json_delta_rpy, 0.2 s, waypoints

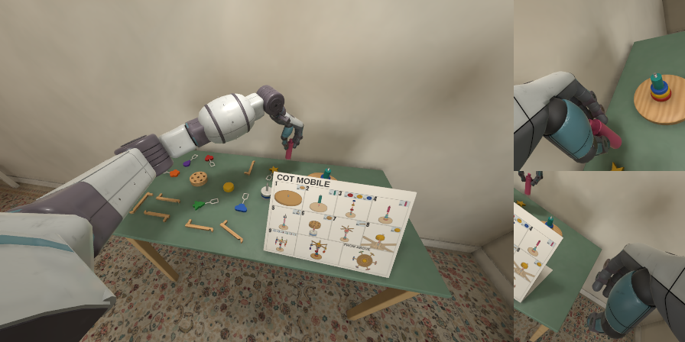R 617 -408 362, 0 0 -100, 92 38 0, 38, tips 21 29 153, 34 87 154, 9 87 154. L 878 246 202, 1 0 -100, -90 44 0, 19, tips 21 -38 153, 33 -77 154, 9 -77 154. Base. Head 30 42. Camera 218 42 646, 64 37 -67, 50 -87 0

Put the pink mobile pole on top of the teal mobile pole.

{"right": {"position": {"x": 0.0, "y": -0.1, "z": -0.1}, "rotation": {"roll": 0.1, "pitch": -0.1, "yaw": 0.0}, "thumb": {"thumb_x": 0.2, "thumb_y": 0.0, "thumb_z": 0.0}, "middle": {"middle_x": 0.7, "middle_y": -0.1, "middle_z": -0.2}}, "left": {"position": {"x": 15.9, "y": -55.5, "z": 7.0}, "rotation": {"roll": 0.0, "pitch": 0.0, "yaw": -1.5}, "grip": 0.03, "thumb": {"thumb_x": 1.0, "thumb_y": -14.2, "thumb_z": -4.1}, "index": {"index_x": -1.6, "index_y": 8.8, "index_z": -2.9}, "middle": {"middle_x": -0.2, "middle_y": 6.7, "middle_z": -2.7}}, "base": {"forward": 0.0, "left": -0.1, "turn_left": 0.0}}
